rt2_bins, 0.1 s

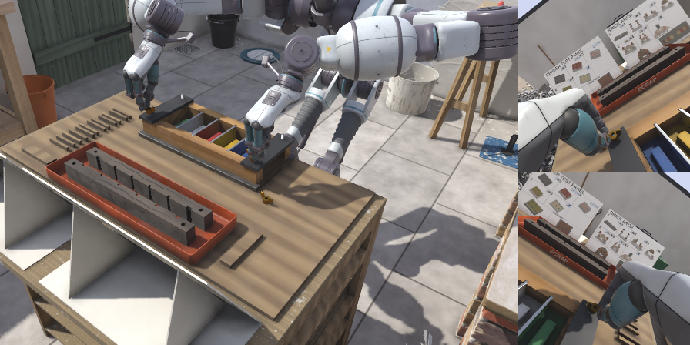R 795 -205 937, 9 0 -100, 100 1 9, 0, tips 21 48 153, 25 66 155, 9 55 79. L 791 197 938, 8 0 -100, -100 -1 -8, 0, tips 21 -50 153, 25 -68 155, 9 -56 78. Base. Camera 1564 713 1571, -67 -44 -60, -58 81 4

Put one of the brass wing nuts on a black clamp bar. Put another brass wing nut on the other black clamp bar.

0 128 128 127 128 128 128 255 128 124 129 128 132 130 128 129 128 128 128 127 128 128 128 254 127 132 129 127 124 129 128 128 128 128 128 128
